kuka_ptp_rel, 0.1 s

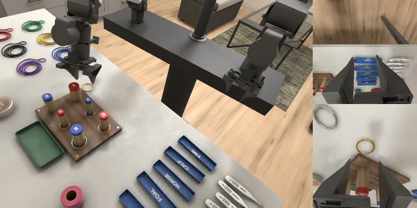R joints 14 38 87 34 87 -7, 511 -182 51, 34 14 -93, -37 93 0, 59. L joints 2 -6 117 55 89 -1, 315 291 162, 23 -2 -97, 4 100 -1, 48. Camera 853 284 574, -60 -28 -75, -56 81 14

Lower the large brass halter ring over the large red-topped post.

R: PTP_REL {A1 0.00, A2 0.09, A3 0.39, A4 -0.96, A5 0.00, A6 0.00}
R: GRIP(59.2)
